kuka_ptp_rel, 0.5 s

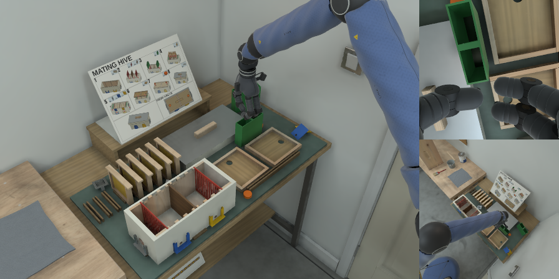R joints 1 135 -88 89 -4 45 0, 85 -1065 194, 0 0 -100, 1 100 0, 9, tips 0 -18 159, 15 14 160, -15 14 160. Torso joints 624. Base. Camera 818 -18 1189, -36 -65 -66, -87 49 -1

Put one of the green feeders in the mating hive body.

PTP_REL {A1 -0.12, A2 -0.60, A3 -0.71, A4 -0.52, A5 0.80, A6 -0.05, A7 -1.65}
GRIP(29.6)
SET_thumb({thumb_x 0.0, thumb_y -13.4, thumb_z 0.2})
SET_index({index_x 0.0, index_y 16.0, index_z 0.1})
SET_middle({middle_x 0.0, middle_y 15.0, middle_z -0.4})
